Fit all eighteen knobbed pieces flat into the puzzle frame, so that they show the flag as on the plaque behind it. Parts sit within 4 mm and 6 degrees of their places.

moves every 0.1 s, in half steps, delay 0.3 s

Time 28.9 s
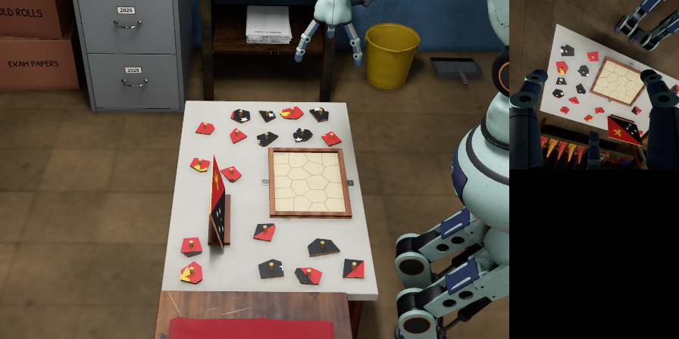C541 R550721614500600500487500401142t500418647i571541647m429541647e605606571

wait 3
R500498500e505506496
Re508512494
Re510516493
Re510516493
Re510518493
Re511520492
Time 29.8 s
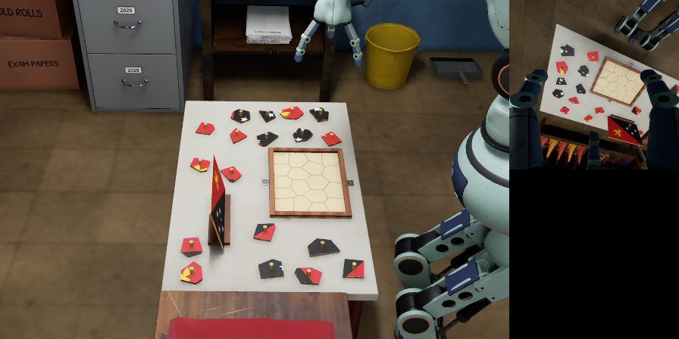C541 R550721614500600500487500401142t500418647i571541647m429541647e605608570

Re513524490
R500498500e513526490
Re513528490
Re513530490
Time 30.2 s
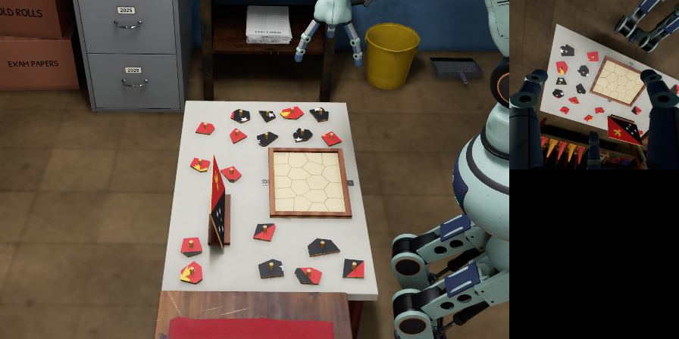C541 R550721614500600500487500401142t500418647i571541647m429541647e608612569

Re514532489
Re512534489
Re512534489
R500498500e512534489
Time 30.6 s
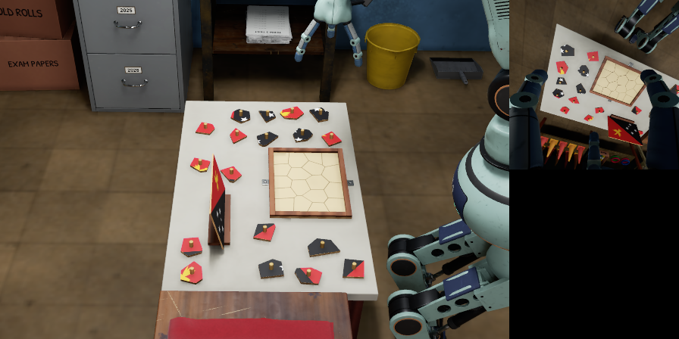C541 R550721614500600500487500401142t500418647i571541647m429541647e610618567

Re512536489
Re509538488
Re507538490
R500500500e507538490
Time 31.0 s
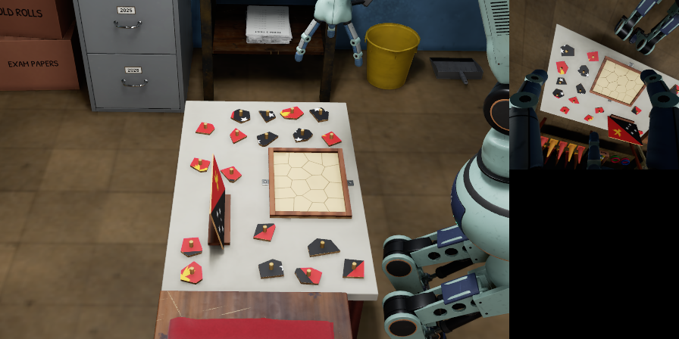C541 R550721614500600500487500401142t500418647i571541647m429541647e613625564

Re506540488
Re504542489
Re504542489
Re502542489
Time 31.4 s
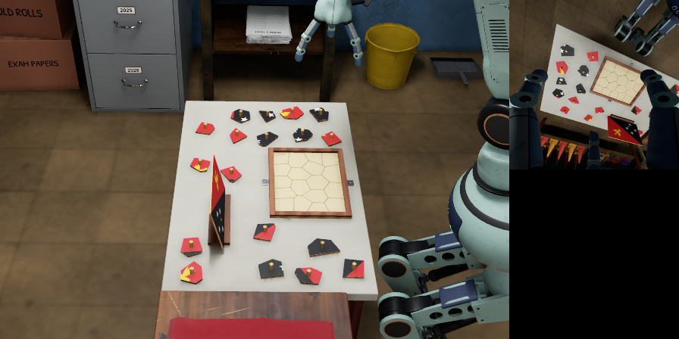C541 R550721614500600500487500401142t500418647i571541647m429541647e615633562

Re500542490
R500502500e500542490
Re498540491
Re498534494
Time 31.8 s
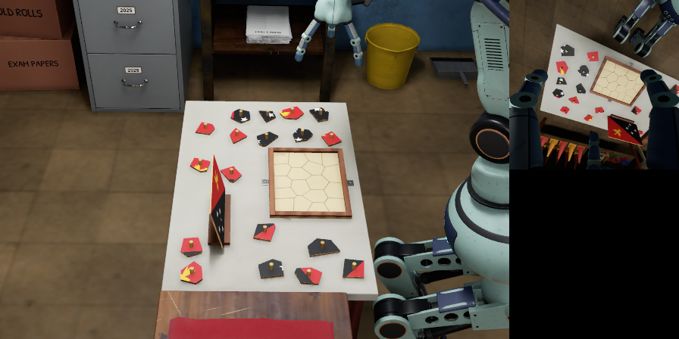C541 R550721614500600500487500401142t500418647i571541647m429541647e616642559

Re498526494
Re498522497
R500502500e498518497
Re499514498
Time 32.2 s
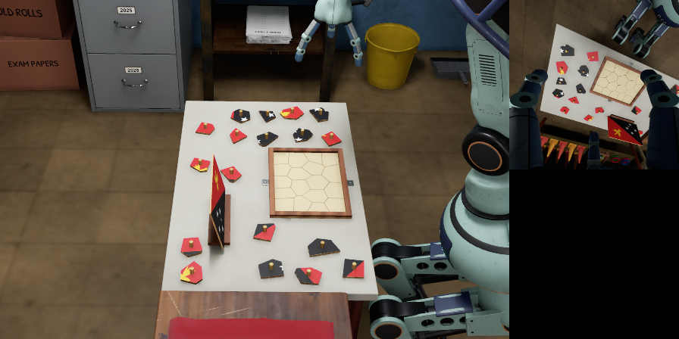C541 R550721614500600500487500401142t500418647i571541647m429541647e615651557

hold
Re500508500
hold
hold
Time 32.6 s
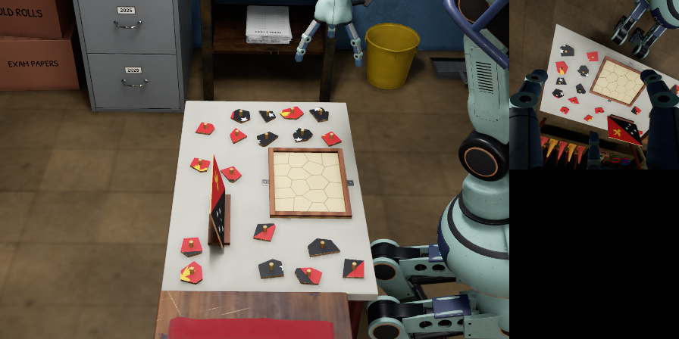C541 R550721614500600500487500401142t500418647i571541647m429541647e615655556

hold
hold
E505495
E516482
E525472
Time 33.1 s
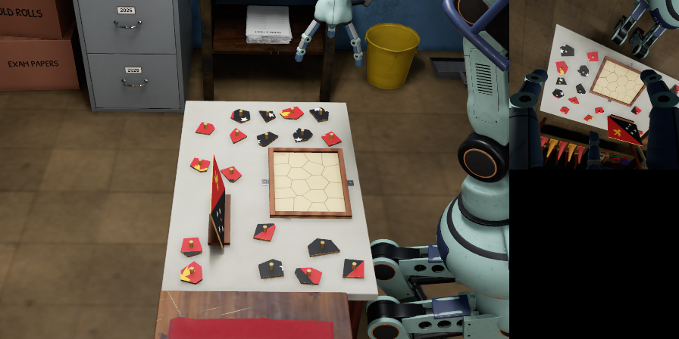C541 R550721614500600500487500401142t500418647i571541647m429541647e615656556

E523474
hold
hold
hold
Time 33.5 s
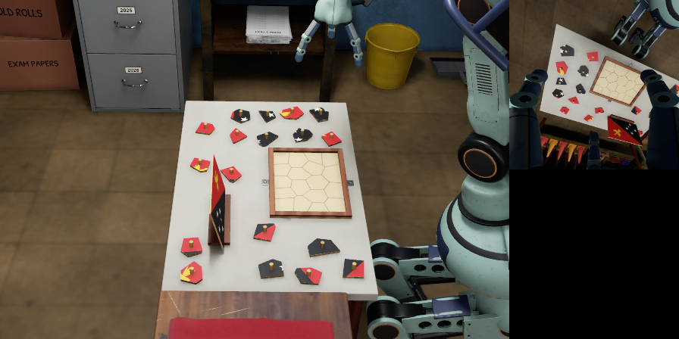C541 R550721614500600500487500401142t500418647i571541647m429541647e615656556

hold
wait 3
B505497507
B516490522
B527484538
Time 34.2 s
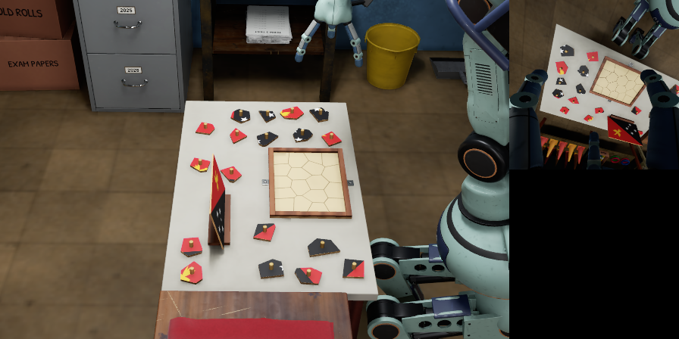C541 R550721614500600500487500401142t500418647i571541647m429541647e615656556

B532482544
B527484536
B514491519
hold
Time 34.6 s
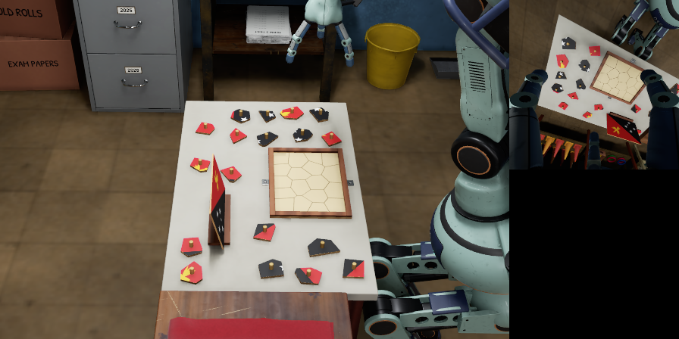C541 R541721613500600500493500400142t500418647i571541647m429541647e610656559

hold
hold
hold
hold
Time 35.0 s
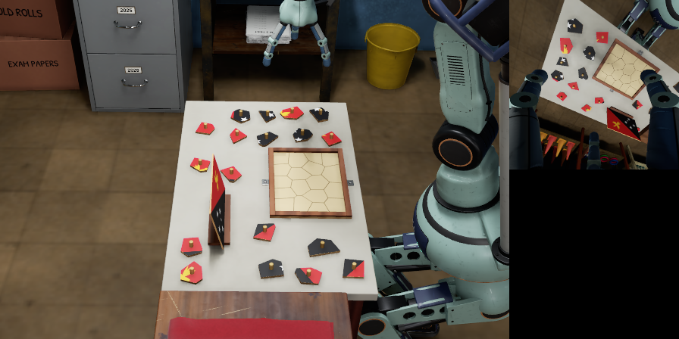C541 R529722612501600500500500400142t500418647i571541647m429541647e602656563

hold
R503504492500504500500t500509500i492495500m508495500
R507508481500508500500t500512500i490494500m510494500
R513512466501512502500t500511500i491495500m509495500
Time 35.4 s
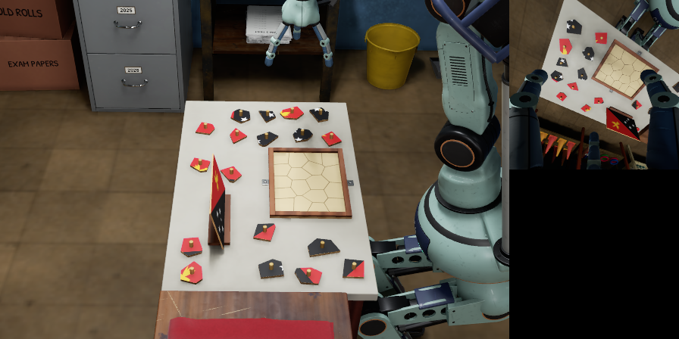C541 R531721611500600500500500400142t500418647i571541647m429541647e603656563

R520520452501520502500t500508499i491495499m509495499
R527528433500526500500t500506500i491495500m509495500
R530532421500532500500t500505500i491495500m509495500
R533532417500534500500t500506500i490494500m510494500
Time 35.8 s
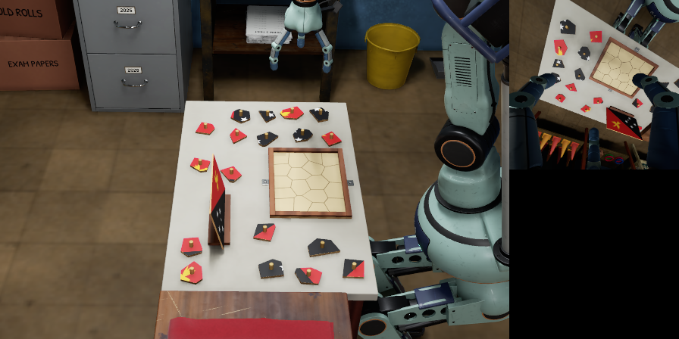C541 R533724606500600500492500400122t500431647i560535647m440535647e606655561

R534532419497532499500t500507500i490494500m510494500
R528530426497530499500t500508500i490494500m510494500
R524526437498526501500t500508500i490494500m510494500
R520520452498520501500t500508500i490494500m510494500
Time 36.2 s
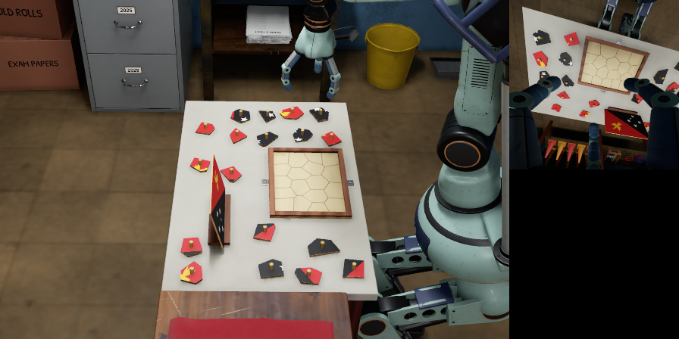C541 R539731589500600501469501405099t500439647i548528647m452528647e617653556

R515514465497514499500t500508500i489494500m511494500
R506508480499508498500t500509500i489494500m511494500
R502504490500504500500t500512500i489494500m511494500
Rt500512500i489494500m511494500
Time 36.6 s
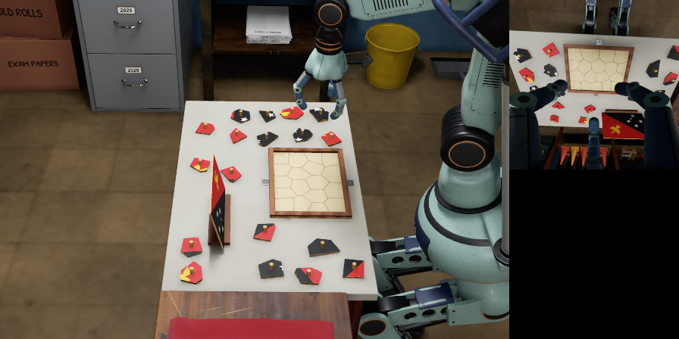C541 R544735577500600501454500411076t500448647i538521647m462521647e626653556

Rt500512500i489494500m511494500
R500500500t500513500i490494500m510494500
Rt500513500i495497500m505497500
Rt500513499i496498499m504498499
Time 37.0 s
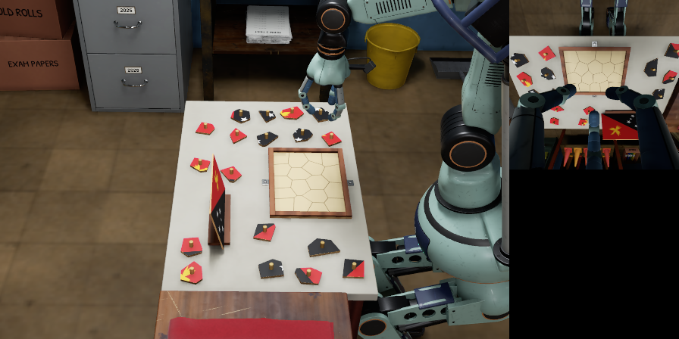C541 R545736574500600501450500413044t500463647i523513647m477513647e628653557

Rt500502499i496497498m504497498
Rt500504498i491495496m509495496
Rt500502500i498499499m502499499
Rt500507498i495497497m505497497
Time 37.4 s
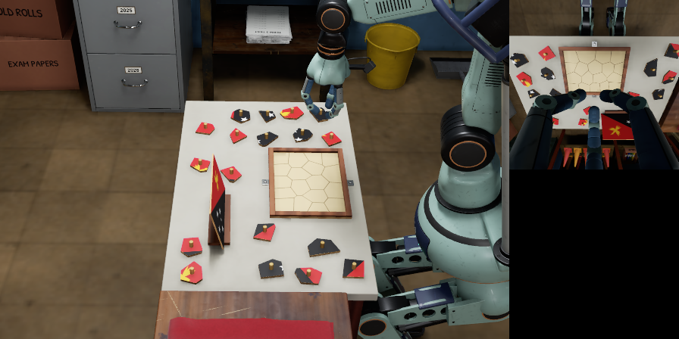C541 R545736574500600500450500413022t500479646i515509647m485509647e628653557

Rt500510496i491495494m509495494
Rt500501501i504502502m496503502
R501502493t500499501i501501502m499501502
R503504483t500496503i507505504m493504504
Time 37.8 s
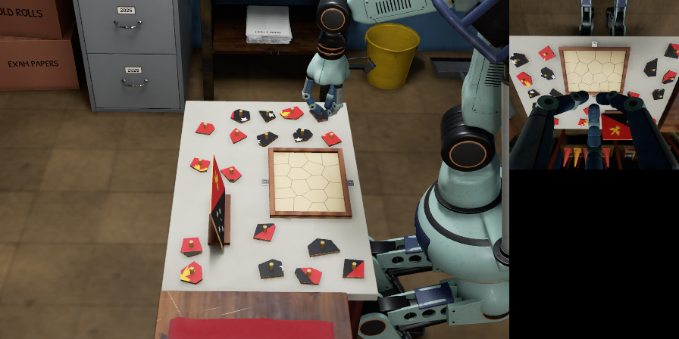C541 R545736574500600500450500413009t500484645i509505644m491505643e628653557

R508508468500498500500
R511516451498496501500
R514524434498496501500i502501501m498501501
R516532423500496500500
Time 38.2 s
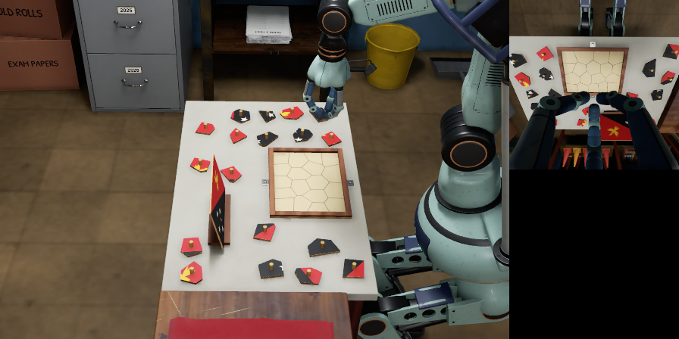C541 R545737573500600500450500413011t500484645i511506645m489506645e628653558

R516538418500494500500
R518542417497494499500
R518546417497494499500
R517548416498494501500
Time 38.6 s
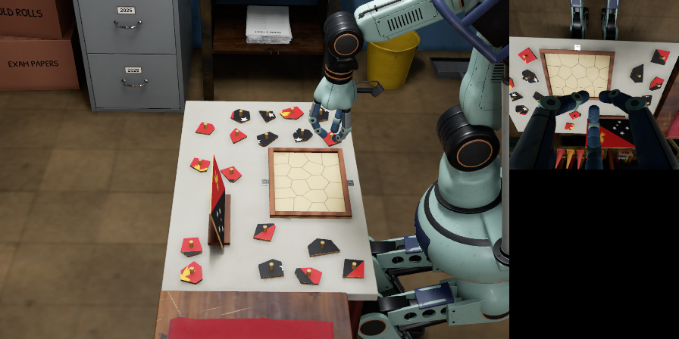C541 R548743557500600501453501412018t500483647i514509647m486508647e631653563

R515550416498494501500
R516552418497494499500
R518554417497494499500
R517556416498494501500
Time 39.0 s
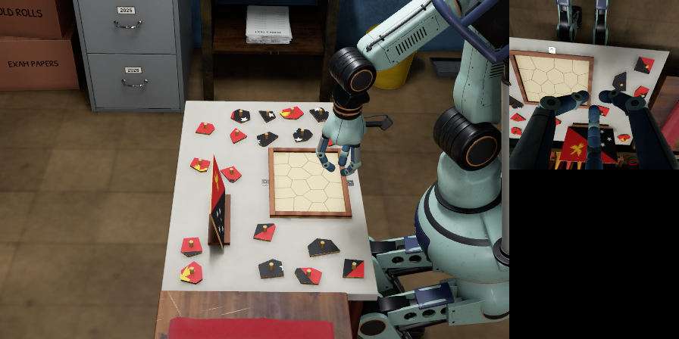C541 R552753539499600501458501409018t500483647i515509647m486508647e626653570

R517564416498494501500
R516572418499494498500
R514568428
R511558436497496499500
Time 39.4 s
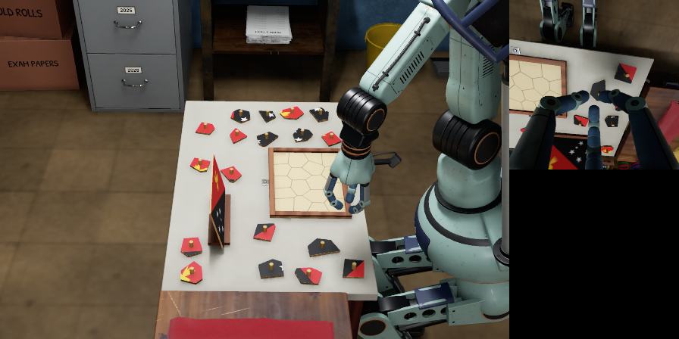C541 R556765521499600501462501408018t500483647i515509647m486508647e614654569

R509542452
R507526466498498501500
R504516480
R502510490
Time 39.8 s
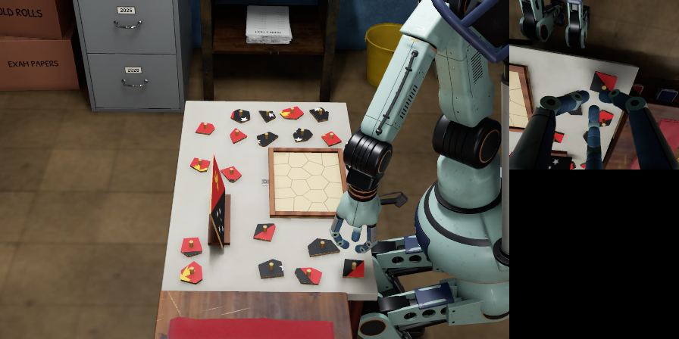C541 R559778506500600501465501406018t500483647i515509647m486508647e600657558

R500504496
hold
hold
hold
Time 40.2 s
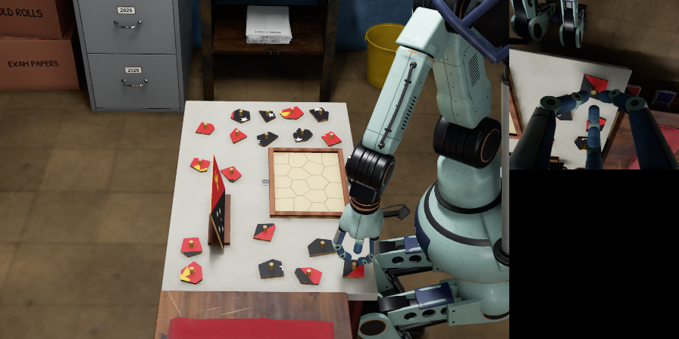C541 R560782502500600501465500406018t500483647i515509647m486508647e596658553

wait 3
R501510502500498500500
R502522504
R500528504
R499530503
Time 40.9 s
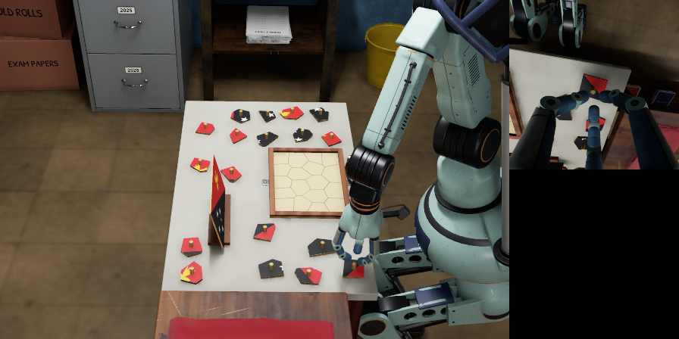C541 R560781502500600500465500406018t500483647i515509647m486508647e596658553

R501524502
R500516500
R500508500
hold
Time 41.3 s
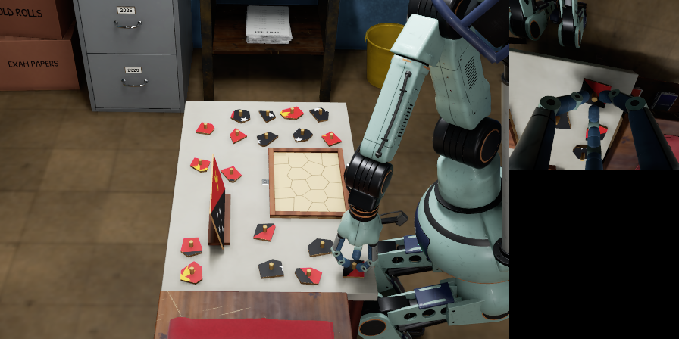C541 R560788503500600500466500406018t500483647i515509647m486508647e593659551

hold
Rt500505500i496497500m504498500
hold
Rt500505500i495497500m505497500
Rt500505500i495497500m505497500
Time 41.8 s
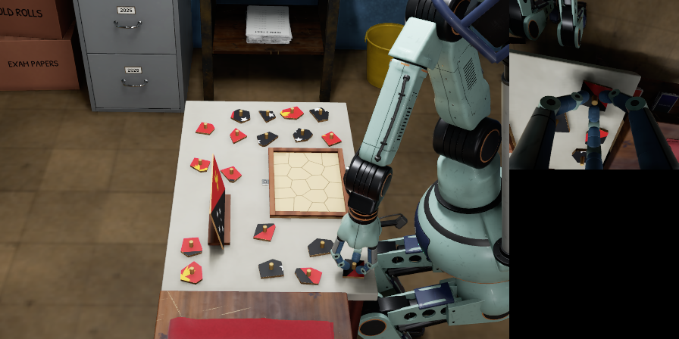C541 R560789503500600500466500406018t500483647i515509647m486508647e592660549

Rt500505500i495497500m505497500
Rt500502499i496498498m504498498
Rt500507495i490494493m510494493
Rt500512493i484491489m516491489
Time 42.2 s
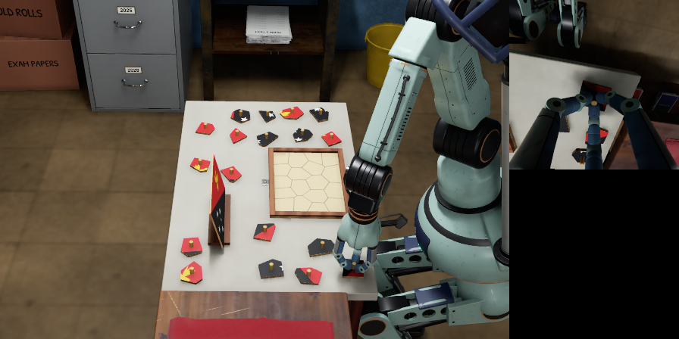C541 R560789503500600500466500406007t500488647i510506647m490506647e592660549

R500498500t500513493i483491489m516491489
R500488500i484491489
R500474500
R497464503500508500500
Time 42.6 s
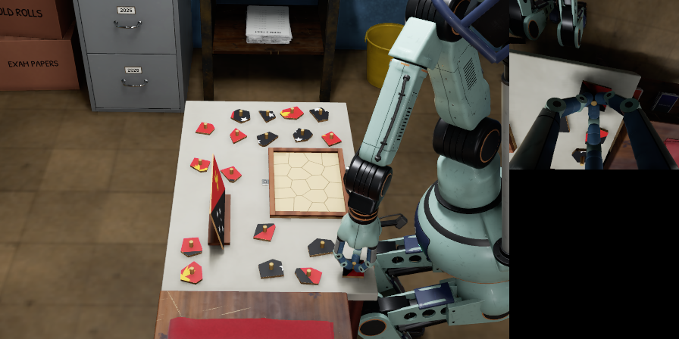C541 R560789503500600500466500406004t500490646i509505647m491505646e592660549

R492460510500516500500
R485462520500532500500
R479468527500548500500
R474482536500562500500
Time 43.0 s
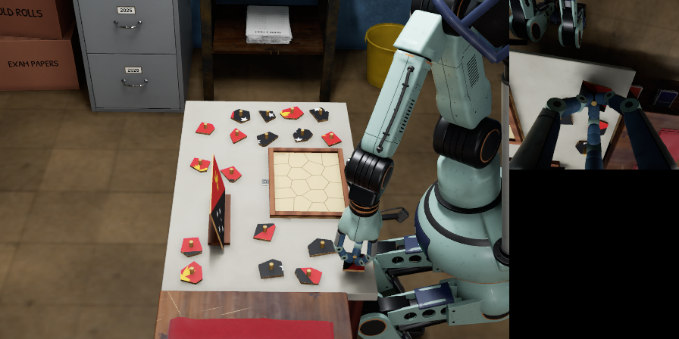C541 R560783504500600500462500407004t500490646i509505646m491505646e595659552

R471494542500574500500
R468500545500578500500
R466500546500578500500
R466500546500580500500
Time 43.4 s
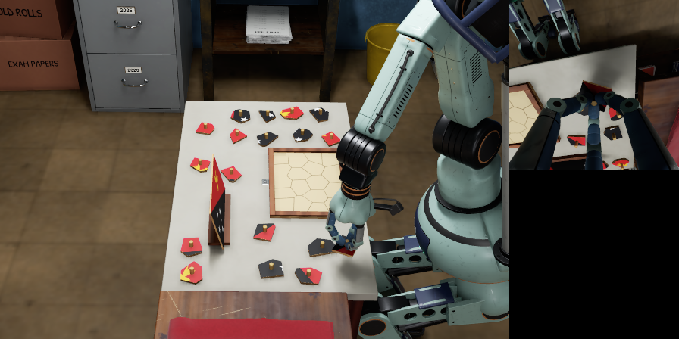C541 R555778510500600500430500429004t500490646i509505646m491505646e599657557

R466500546500580500500
R466500546500578500500
R468500545500578500500
R468502545500580500500
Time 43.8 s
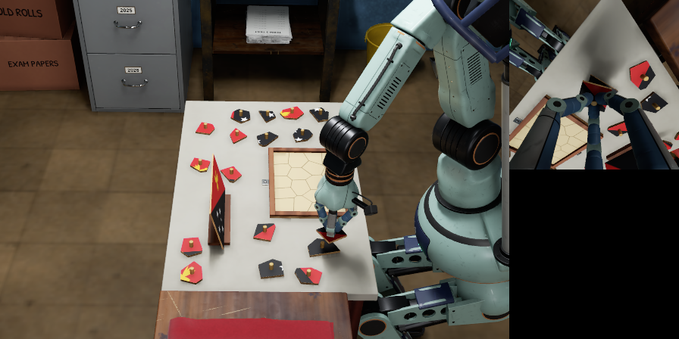C541 R547778520500600500402500481004t500490646i509505646m491505646e599657559

R466502546503580501500
R466500546503580501500
R467500543500578500500
R468500545500578500500
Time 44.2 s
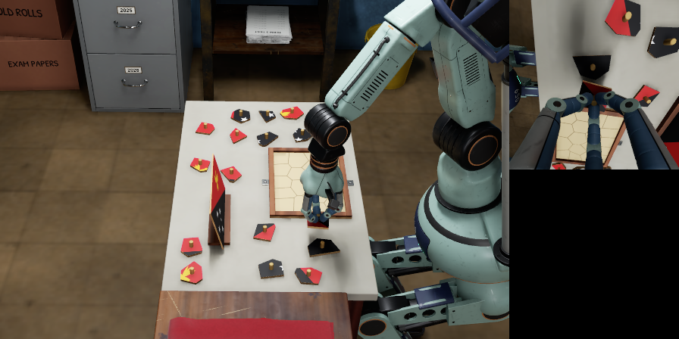C541 R540778530500600499408501540004t500490646i509505646m491505646e598657559

R466500546500580500500
R468500545500580500500
R468500545501576502500
R472500539503570501500
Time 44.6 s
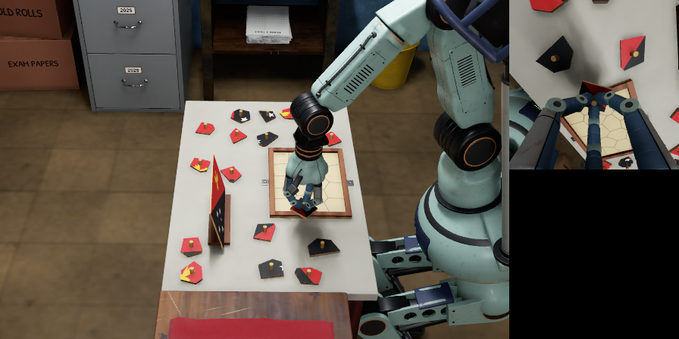C541 R534778539500600499441501580004t500490646i509505646m491505646e596658560

R474502534502560499500
R479512527500546500500
R487520519501532502500
R494526511501520502500
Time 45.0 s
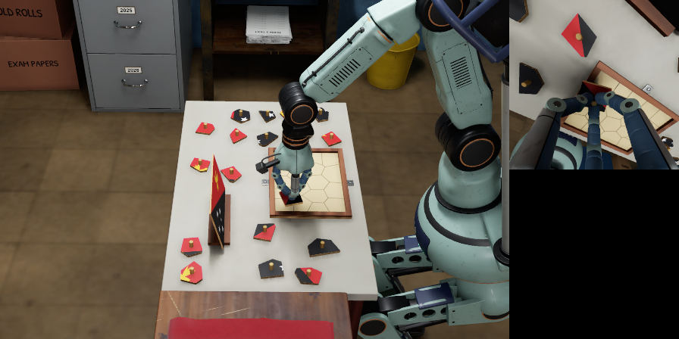C541 R526778549500600500499500600004t500490646i509505646m491505646e592659560

R496528506500510500500
R496524502500504500500
R500516500
R502508499
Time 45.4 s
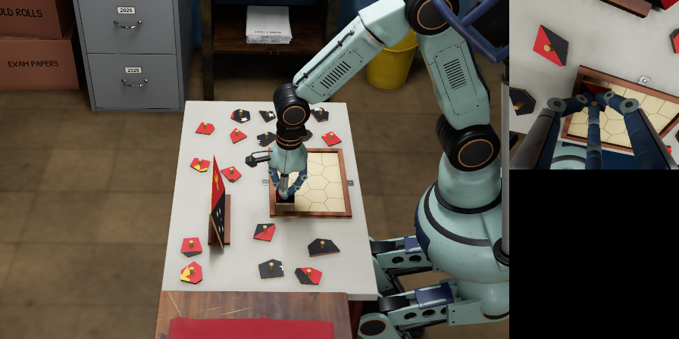C541 R524782553500600500520500598004t500490646i509505646m491505646e588661560

hold
hold
hold
hold
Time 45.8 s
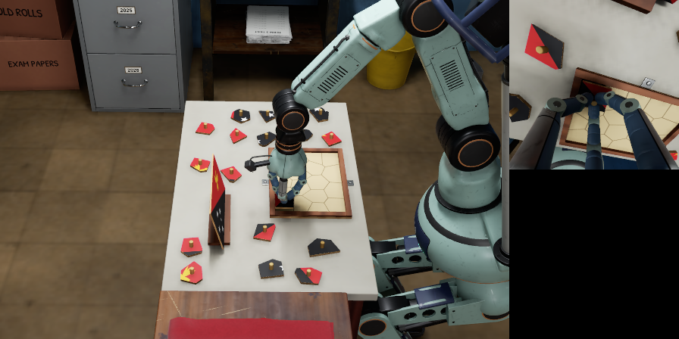C541 R524785553500600500522500597004t500490646i509505646m491505646e586662560

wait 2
R500502500
R503504501
R503508501501500497500
R502508499
R499508498500500500500
R497506499t500512493i485490490m515492490
R497506499
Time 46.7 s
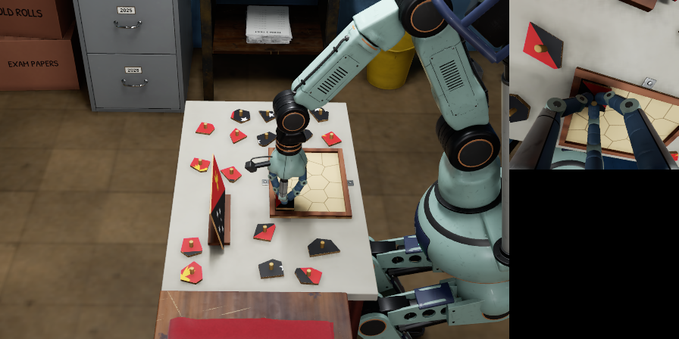C541 R524786553501600500522500598004t500490646i509505646m491505646e585662560

hold
R500502500
hold
hold
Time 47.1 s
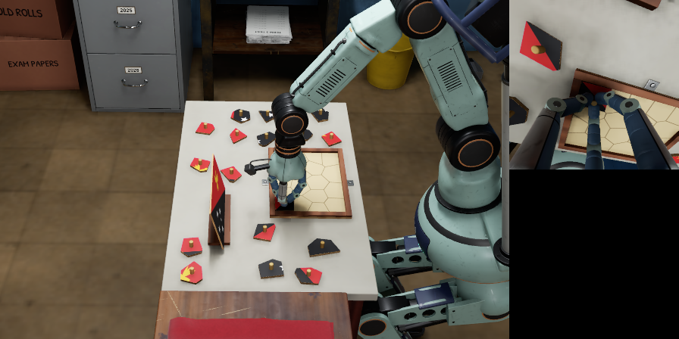C541 R524788553501600500522500598004t500490646i509505646m492505646e584663560

Rt500509495i488493493m511494493
Rt500503499i496498498m504498498
Rt500499500i501500500m499500500
Rt500497500i503501500m497501500
Rt500495500i504502500m496502500
hold
Rt500499500
Rm499501500
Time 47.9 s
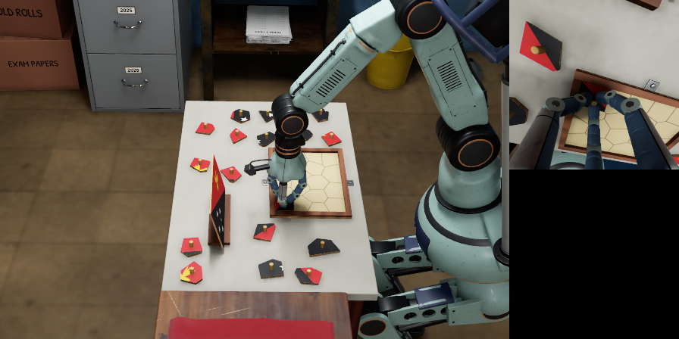C541 R524788553500600500522500598007t500488646i510505647m490505647e584663560

R499498498i502501500
R499488498
R499474503t500499500i501501500m499501500
R496464511500506500500
